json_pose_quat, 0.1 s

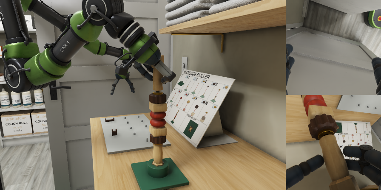R 446 -514 295, 62 33 -71, -21 94 25, 27, tips 0 -22 129, 12 22 130, -12 22 131. L 636 241 108, 0 0 -100, -100 0 0, 126, tips 0 75 145, 12 -74 147, -12 -74 147. Base. Camera 141 -995 378, 45 87 -22, 89 -46 -1
{"right": {"position": [0.446, -0.514, 0.295], "rotation": [0.345, -0.055, 0.924, 0.158], "gripper": 0.027, "thumb": [0.000, -0.022, 0.129], "index": [0.012, 0.022, 0.130], "middle": [-0.012, 0.022, 0.131]}, "left": {"position": [0.636, 0.241, 0.108], "rotation": [0.001, 0.707, -0.708, -0.001], "gripper": 0.126, "thumb": [0.000, 0.075, 0.145], "index": [0.012, -0.074, 0.147], "middle": [-0.012, -0.074, 0.147]}, "base": [0.000, 0.000, 0.000]}

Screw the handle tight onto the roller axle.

{"right": {"position": [0.442, -0.513, 0.296], "rotation": [0.291, -0.323, 0.865, 0.250], "middle": [-0.012, 0.021, 0.131]}, "left": {"position": [0.637, 0.241, 0.108]}, "base": [0.000, 0.000, -0.001]}
